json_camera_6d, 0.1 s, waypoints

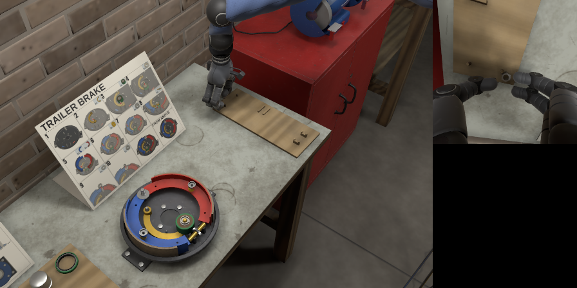R 15 -154 1619, 0 67 74, -50 64 -58, 26, tips 0 -25 159, 15 24 160, -15 24 160. Base. Camera 1140, -1 -67 -74
{"arm": {"position": [0.015, -0.154, 1.619], "rotation": [0.865, 0.370, -0.339, -0.502, 0.643, -0.578], "gripper": 0.026, "thumb": [0.000, -0.025, 0.159], "index": [0.015, 0.024, 0.160], "middle": [-0.015, 0.024, 0.160]}, "base": [0.000, 0.000, 0.000]}

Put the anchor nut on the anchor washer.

{"arm": {"position": [0.017, -0.142, 1.630], "rotation": [0.858, 0.378, -0.348, -0.514, 0.638, -0.573], "gripper": 0.026, "thumb": [0.000, -0.025, 0.159], "index": [0.015, 0.024, 0.160], "middle": [-0.015, 0.023, 0.161]}, "base": [0.000, 0.000, 0.000]}
